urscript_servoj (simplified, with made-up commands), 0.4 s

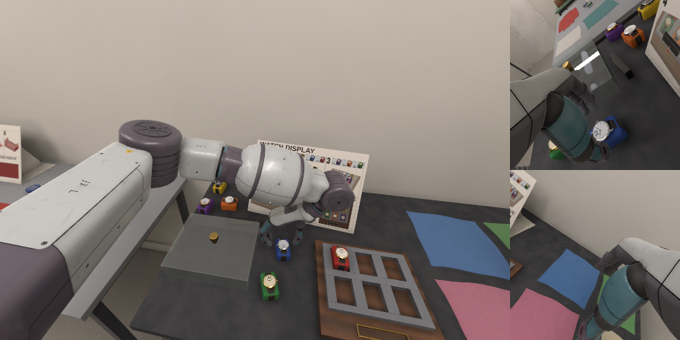R joints 13 146 -40 110 25 19 106, 539 -634 1179, 0 0 -100, 100 0 0, 119, tips 21 -13 152, 30 130 154, 6 130 155. L joints 106 14 -106 94 85 -110 173, 622 0 913, -8 -1 -100, 6 -100 1, 64, tips 21 -16 153, 30 -100 155, 6 -101 155. Torso joints 500. Base. Head 10 35. Camera 190 15 1486, 81 14 -57, 17 -98 0
right: servoj([0.2326, 2.5560, -0.6905, 1.9242, 0.4416, 0.3262, 1.8552])
right: rq_move(0)
right: set_thumb([0.021, -0.013, 0.152])
right: set_index([0.030, 0.130, 0.154])
right: set_middle([0.006, 0.130, 0.155])
left: servoj([1.8571, 0.2486, -1.8506, 1.6382, 1.4850, -1.9249, 3.0194])
left: rq_move(118)
left: set_thumb([0.021, -0.016, 0.153])
left: set_index([0.030, -0.100, 0.155])
left: set_middle([0.006, -0.101, 0.155])
set_torso([0.500])
set_base([0.000, 0.000, 0.0000])
set_head([0.1744, 0.6099])

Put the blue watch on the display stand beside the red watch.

right: servoj([0.2337, 2.5568, -0.6911, 1.9242, 0.4416, 0.3274, 1.8555])
left: servoj([1.8687, 0.2463, -1.8688, 1.6327, 1.5026, -1.9098, 3.0088])
left: rq_move(117)
set_base([0.000, 0.000, 0.0001])
